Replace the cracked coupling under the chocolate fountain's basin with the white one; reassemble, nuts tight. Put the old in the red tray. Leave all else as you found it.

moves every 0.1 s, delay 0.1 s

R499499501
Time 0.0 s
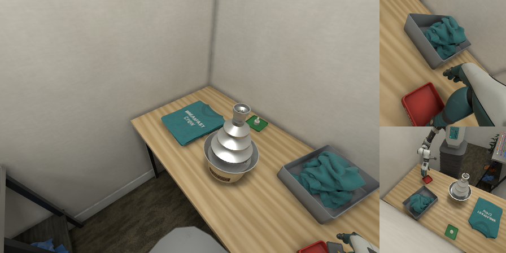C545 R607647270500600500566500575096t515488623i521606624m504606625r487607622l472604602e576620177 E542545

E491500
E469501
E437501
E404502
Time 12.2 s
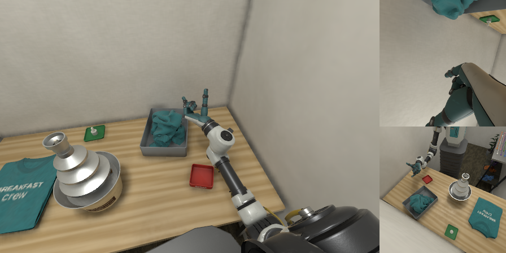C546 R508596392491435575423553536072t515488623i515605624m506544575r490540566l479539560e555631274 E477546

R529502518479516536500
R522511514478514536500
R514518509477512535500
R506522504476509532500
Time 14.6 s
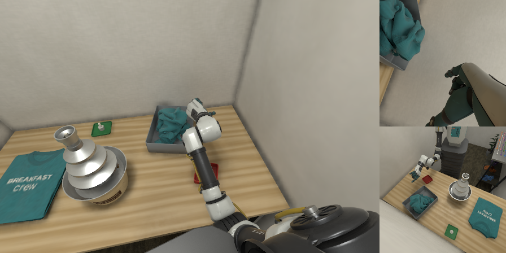C546 R514620397542537583412492548072t515488623i515605624m506544575r490540566l479539560e531631276 E477546

B466533541
B463535545
B461537547
B462536546
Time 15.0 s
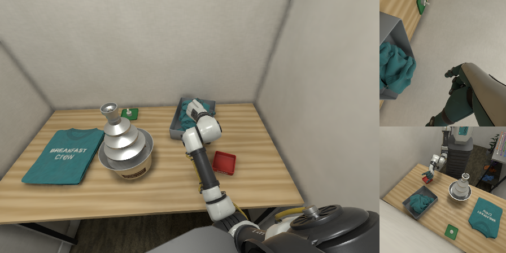C546 R515620398542536583412492548072t515488623i515605624m506544575r490540566l479539560e533631278 E477546

B464534543
B468531539
B472527534
B478521527
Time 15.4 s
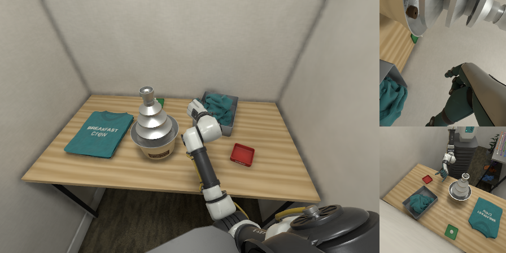C546 R516620399542536583412492548072t515488623i515605624m506544575r490540566l479539560e532631278 E477546

B486514518
B494507508
hold
hold
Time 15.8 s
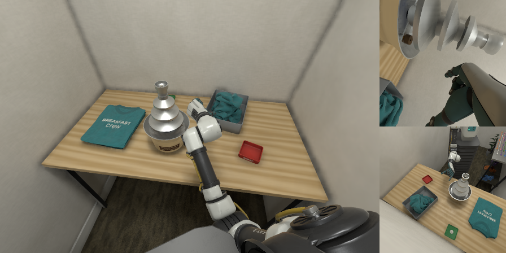C546 R515619399542536583412492548072t515488623i515605624m506544575r490540566l479539560e532631278 E477546

hold
hold
hold
hold
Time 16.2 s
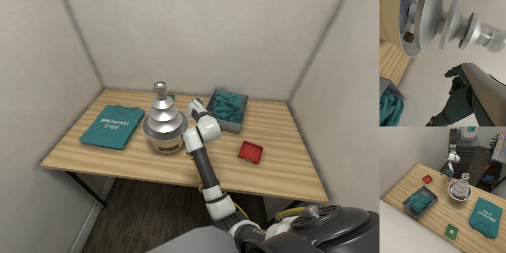C546 R515620398542536583412492548072t515488623i515605624m506544575r490540566l479539560e531631276 E477546

hold
hold
hold
hold
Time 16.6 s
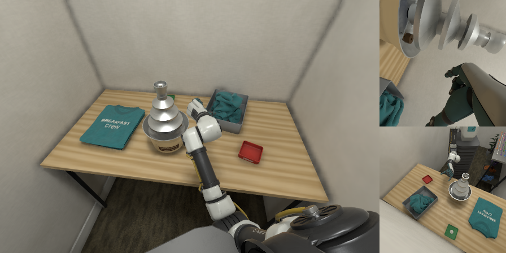C546 R515620398542536583412492548072t515488623i515605624m506544575r490540566l479539560e532631277 E477546

R498494499498500502500t500505502i500490502
R496488499496500504500t500512502
R493480499492499507500t500511501i500491501
R491474500489499509500t500505500i500495500
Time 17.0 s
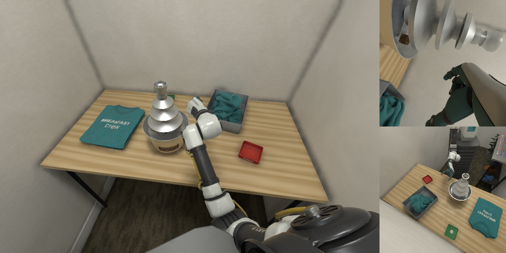C546 R514618398541541582413491548060t515496625i515596626m506544575r490540566l479539560e531630278 E477546

R490468500487499511500t500502500i500497500
R490466500486499512500t500503500i500496500
R489466500485499513500t500514501i500486501m500500497r500500498l500501498
R489467501485499513500t500504500i500495500m500500499r500500499l500500499
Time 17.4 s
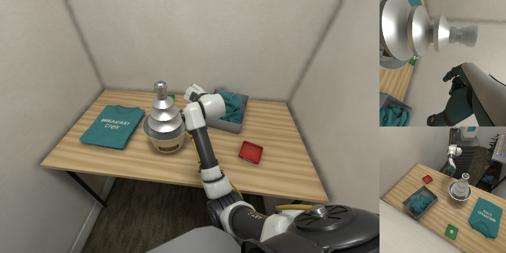C546 R510606398531561573414486549052t515501625i515591626m506544574r490540566l479539560e528626289 E477546

R489470501486501513500t500498500i500504500m500500501r500500501
R490474501486502513500t500494499m500500502r500500501l500500501
R489477501486503513500m500500501
R489479501486505513500
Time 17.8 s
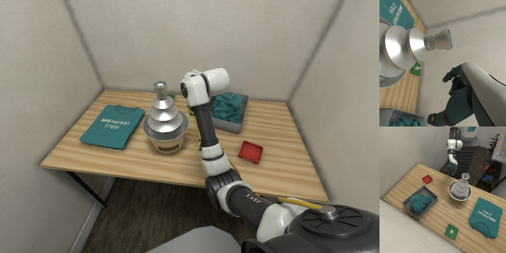C546 R505595399518581556418481554051t515502625i515592626m506544575r490540566l479539559e527615306 E477546

R488481501486505513500
R488482501487505513500
R489482502487505512500
R489483502486506512500
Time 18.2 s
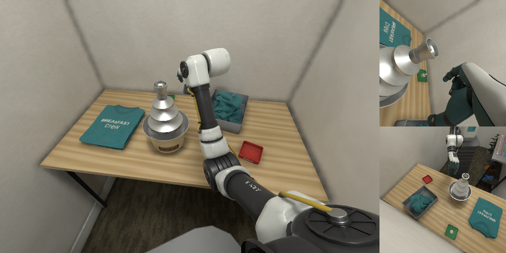C546 R500589399506592538426478564052t515501624i515593626m506544575r490540566l478539560e525606314 E477546

R489483502486506512500
R489483501487505513500
R489483501487505513500
R489485502487505513500
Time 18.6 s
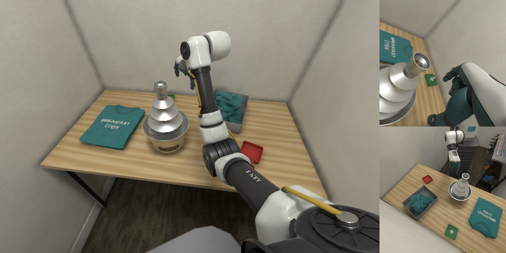C546 R496584400493597522434479572052t515501624i515593626m506544575r490540566l478539560e524600319 E477546

R489488504486506513500
R490491505486506513500
R490494505487506513500
R490496506487505513500
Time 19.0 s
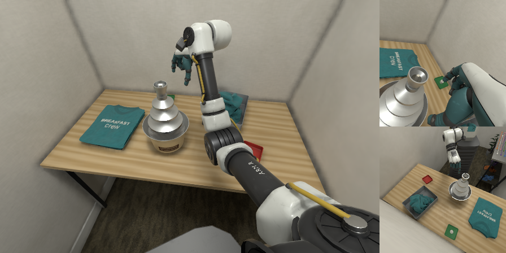C546 R491580401475597502445484582052t515501624i515593626m506544575r490540566l478539560e526592324 E477546

R490497506487505513500
R490497506487506513500
R489497506488506513500
R490498506487506513500
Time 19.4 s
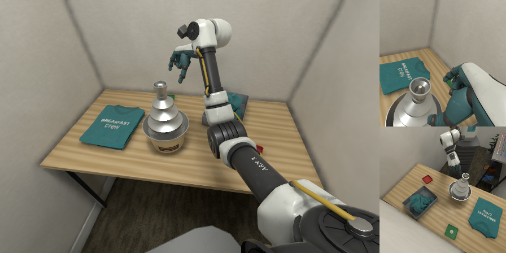C546 R486579404459591489453490588052t515501624i515593626m506544575r490540566l478539560e527589326 E477546

R491498505488505512500
R491498505489505511500
R493498503491504509500
R495498501494502506500
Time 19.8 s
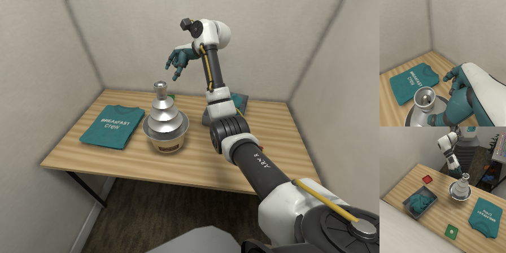C546 R482579406443579477461499592052t515501624i515593626m506544575r490540566l478539560e529585328 E477546

R497498500
hold
R499498498500501500500
hold
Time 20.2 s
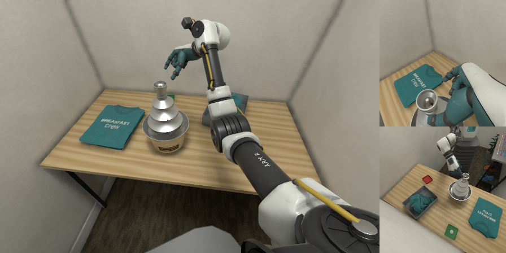C546 R481579406441577475461500592052t515501624i515593626m506544575r490540566l478539560e529585328 E477546

R499498498500500500500
R497501498
R494505497
R489513495
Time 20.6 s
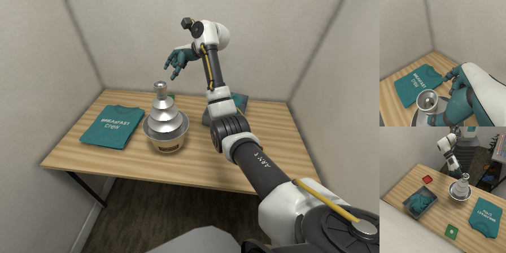C546 R481580406441577475462500592052t515501624i515593626m506544575r490540566l478539560e529585328 E477546

R483519494
R481522493
R482520493
R486516494t500503500
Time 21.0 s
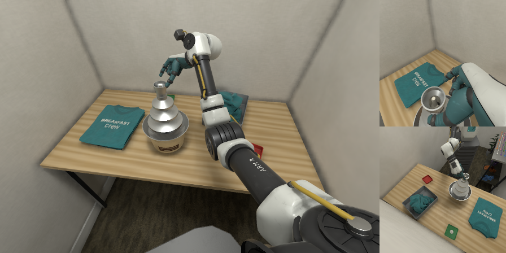C546 R474589404441577475462501592052t515501624i515593626m506544575r490540566l478539560e525591324 E477546

R491510495t500507500i500495500m500500498r500500499l500500499
R495505496t500502500i500501500m500500499r500501500l501500500
Rt500506500i500495500m500500499r500500499l501500499
R499499498t500498500i500499499m500500501r500500501l500500501
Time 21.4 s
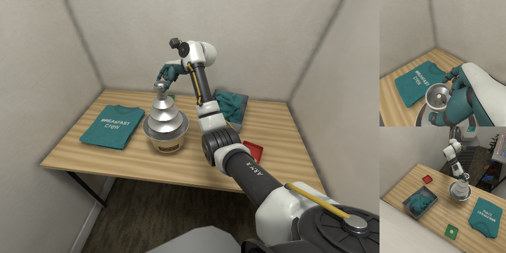C546 R471592403441577475462500592045t515507624i515590626m506544573r490540566l479539559e523593323 E477546

Rt500506500i500497499
Rt500511500i500489500
Rt500501500i500498500
Rt500504500i500493500m500500499r500500498l501500499
Rt500507499i500491499m500500497r500500497l501500497
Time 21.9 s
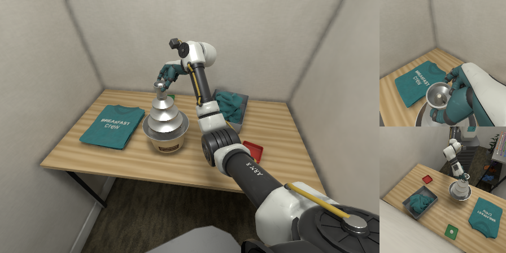C546 R471592403441577475462500592037t515512624i515583625m506544574r490540567l478539560e523593323 E477546

Rt501513499i501486499r500500497
Rt501512499m500500497r500500497l501500497
Rt501514499i501486499m500500497r500500497l501500497
R499497498m500500497r500500497
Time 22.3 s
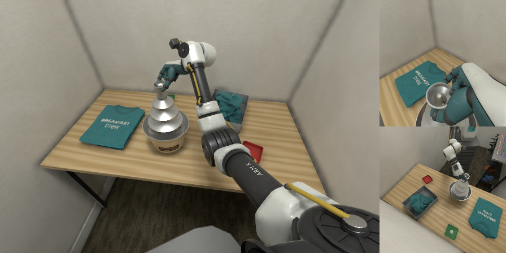C546 R471592403441577475462500592033t515514624i515580625m506544570r490540562l479539556e523593323 E477546

R499493498m500500497r500500497l500500498
R499489498m500500497r500500497l500500498
R499486499
R499486499m500500497r500501497l500501498
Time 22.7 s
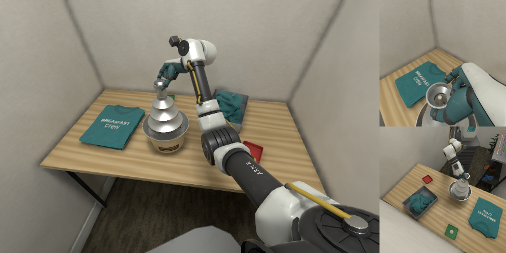C546 R471589403441577475462500592033t515514625i515580625m506544567r491540559l479539553e523592324 E477546

R499490498
R500495498
Rm500501498r499501499l500501499
hold
hold
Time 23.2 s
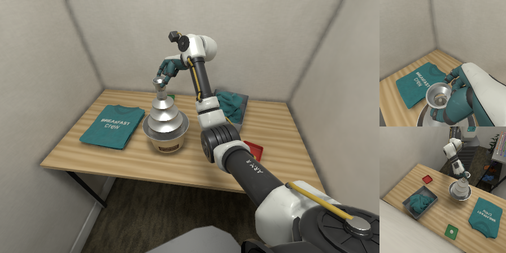C546 R471587403441577475462500592033t515514625i515580625m506544564r490541557l479541552e523591324 E477546

Rt500514498r500502499l500501499
hold
hold
R500497498
hold
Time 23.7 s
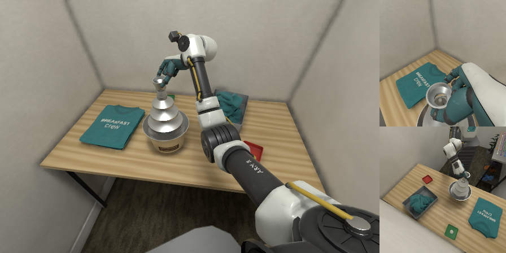C546 R471587403441577475462500592033t514514625i515580626m506545563r490543556l478542551e523591324 E477546

hold
hold
R500492497
R501485495
R504479486
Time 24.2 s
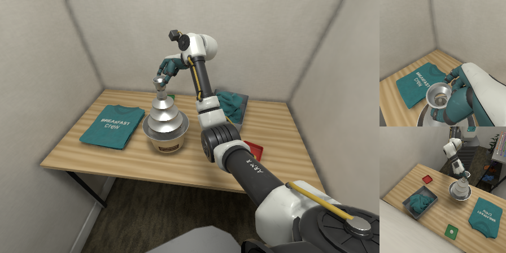C546 R472585403441577475462500592033t514514625i515580626m506545563r490543556l478542551e523590324 E477546

R509479476
R516484463
R521491454
R524495448
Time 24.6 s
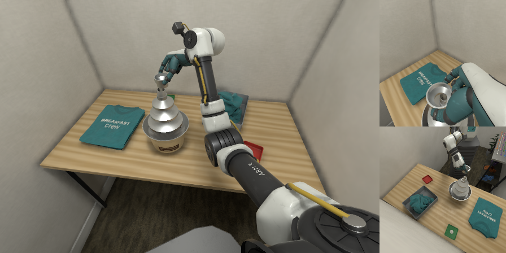C546 R477579393441577476462500593033t514514624i515580626m506545563r490543556l478542551e526594323 E477546

R524498447
R521504450
R518513454499498500500
R512526461
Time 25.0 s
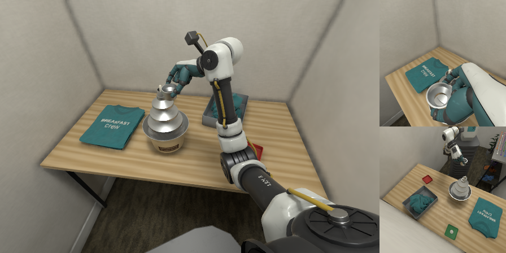C546 R487580371441577476462500593033t514514624i515580626m506545563r490543556l478542551e541608314 E477546

R507537466499497501500
R504546470
R503548472499497500500
R502550474
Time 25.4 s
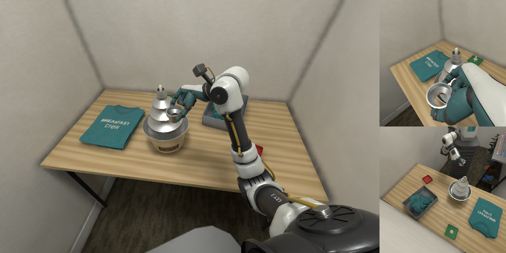C546 R489595360441576474460500592033t514514624i515580626m506545563r490543556l478542551e551617303 E477546

R502550476500498500500
R501551483
R501552490
R499554499499501500500
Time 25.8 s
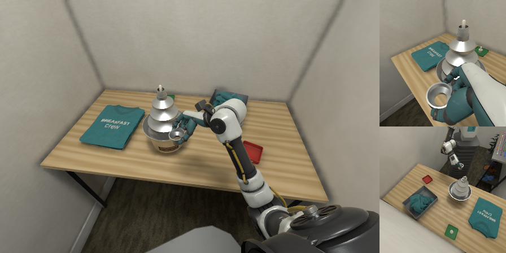C546 R490616352441576472458500591033t514514624i515580626m506545563r490543556l478542551e557626286 E477546

R499555505
R498555509500502500500
R499555509
R499556508500502500500
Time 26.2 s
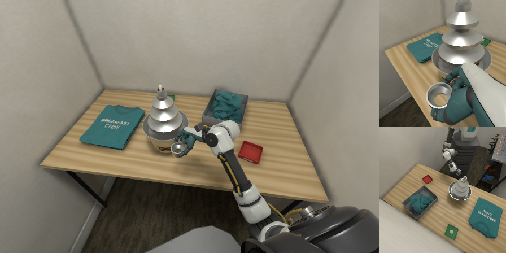C546 R490639354441576473459501591033t514514624i515580626m506545563r490543556l478542551e556630276 E477546

R499554508500502500500
R499552507500502500500
R499547506
R499541504501501500500
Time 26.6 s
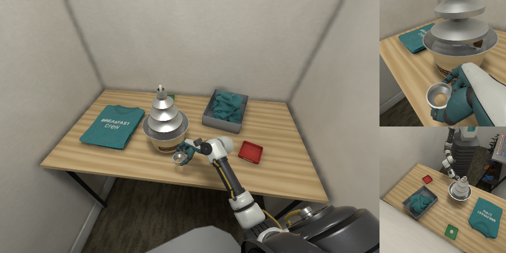C546 R490661358440575473461501592033t514514624i515580626m506545563r490543556l478542551e553632272 E477546

R499533502
R499526500t502513498
R499519499
R499512499
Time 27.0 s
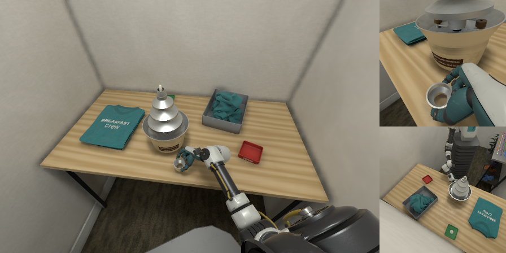C546 R490675359440575474461501592033t515514624i515580626m506545563r490543556l478542551e550632272 E477546

R499505499500501500500t501510499i501490499
R499501499t500503500i500497500
R500500499t500499500i500501500
Rt500497500i500503500
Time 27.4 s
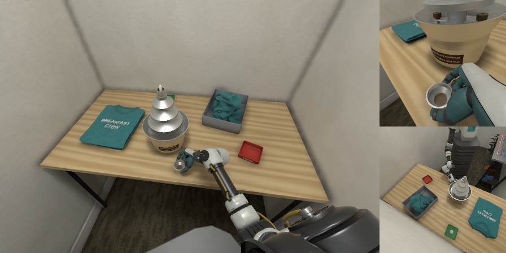C546 R490678359439575475462501592035t515513624i515581626m506545563r490543556l478542551e549632272 E477546

Rt500495500i500505500
Rt500491500i501509500m500499505r500498504l500498504
Rt500493500i500506500m500498507r500499504l500499503
Rt500496500m500498508r500498507l501498506
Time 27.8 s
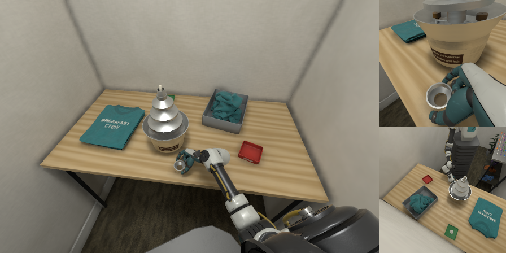C546 R490678359439575475462501592046t515505624i515589626m506543567r490541559l478540553e549632272 E477546

Rm500500506
Rm500501504r500500504l500500503
Rm500501503r500500502l500500502
Rr500500502l500500502
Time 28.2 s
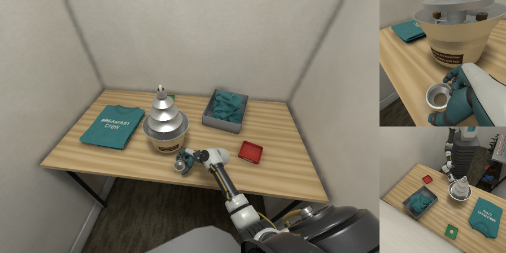C546 R490678359439575475462501592047t515504624i515589626m506543573r490541564l478540557e549632272 E477546

hold
Rr500500502
hold
hold
R499499500
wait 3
R503494501
R508488503
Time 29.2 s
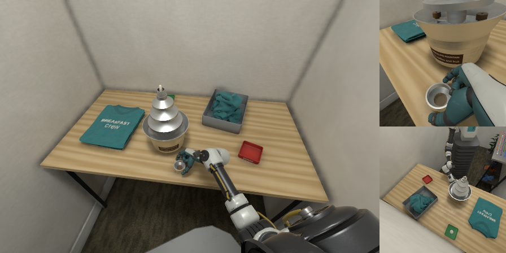C546 R490678359439575475462501592047t515504624i515589626m506544574r490541566l478540559e549632272 E477546

R515479506
R520471508501500499500
R523462510502502498500
R522457511503504497500t500503500i500497500
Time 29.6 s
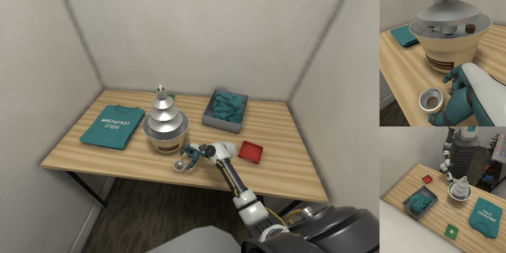C546 R498667362440576476463500593047t515504624i515589626m506544574r490541566l478540559e558630274 E477546

R520452512505505496500t500504500i501497500m500500499r500500499
R518449512506506495500t500503500i500497500m499500500r500499500
R518448512506507495500t500504500i500497500m500500499r500500499
R517448513506508495500t500499500i500501500m500500501r500499500
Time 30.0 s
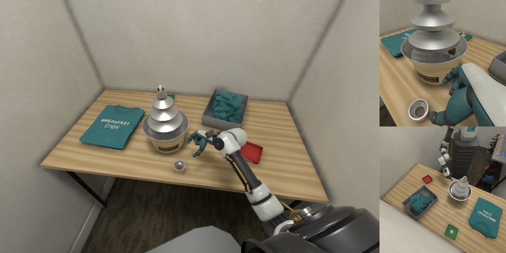C546 R505650367443581486470496595043t515507624i515586626m506544574r490540566l478540559e565628276 E477546

R514449515505508495500t500505500i500495500m501500500r500500499
R510450517504508496500t500499500i500501500m500500501r500500501
R503451522502509497500
R495453526499511498500
